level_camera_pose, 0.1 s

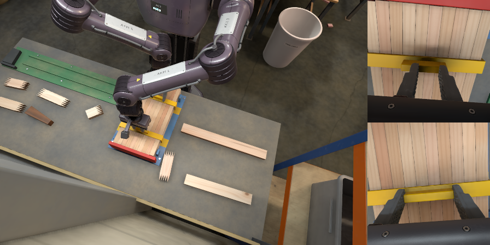R -76 846 480, -10 97 -23, -94 -2 33, 69. L -142 830 312, 0 100 -1, -94 0 33, 29. Base. Camera 933, 6 92 38, 100 -6 0
R481711370490597477406498533069 L464708328500600499406500533029 B500500500

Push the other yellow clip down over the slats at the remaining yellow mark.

R484714368492597477406500533059 L467712327500600500406500533030
